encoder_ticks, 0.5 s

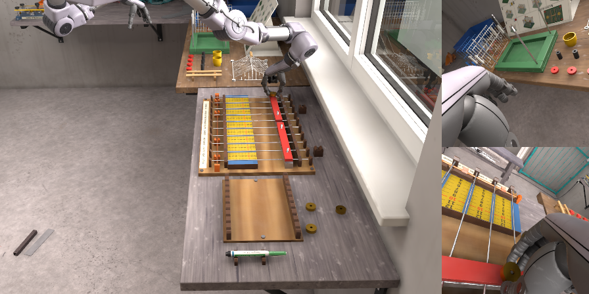R joints 37 19 42 47 -100 -120, 487 -374 51, 0 0 -100, -27 96 0, 22, tips 15 28 124, 22 65 126, 5 64 125, -11 40 65, -27 37 59. L joints 1 27 112 23 -75 10, 487 386 190, 0 0 -100, -100 0 0, 96, tips 15 12 123, 26 -105 124, 5 -106 125, -16 -106 122, -40 -102 103. Torso joints 571. Base. Camera -790 -1170 743, 65 54 -53, 63 -77 -1
2469,2268,2522,2586,914,679,22,15,28,124,22,65,126,5,64,125,-11,40,65,-27,37,59,2065,2356,3323,2305,1199,2162,96,15,12,123,26,-105,124,5,-106,125,-16,-106,122,-40,-102,103,571,0,0,2048

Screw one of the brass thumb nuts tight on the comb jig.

2191,2340,2923,2707,1212,1305,3,17,48,119,21,54,122,5,56,122,-11,41,60,-27,38,54,2065,2356,3323,2305,1199,2162,96,15,12,123,26,-105,124,5,-106,125,-16,-106,122,-40,-102,103,571,0,0,2048
